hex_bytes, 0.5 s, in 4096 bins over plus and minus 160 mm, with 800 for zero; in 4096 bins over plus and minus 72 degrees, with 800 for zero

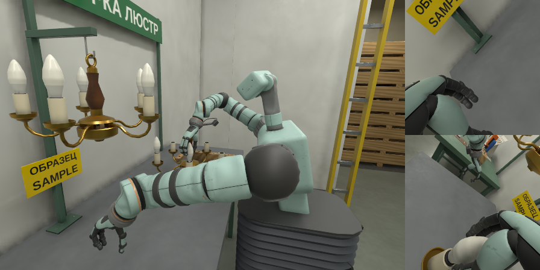R -50 284 851, 0 100 1, -65 1 -76, 41, tips 13 13 105, 20 66 106, 5 67 105. L -228 412 444, 0 100 1, 97 0 -26, 45, tips 12 -10 104, 20 -68 105, 6 -68 105. Base. Camera 498, 0 24 97, 100 -2 0

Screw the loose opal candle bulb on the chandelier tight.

7FB8027FD7F87F724CA187FE84D7FF8007AE8008007BD8097FD7FD804800800800701800800800800800800800800800800800800
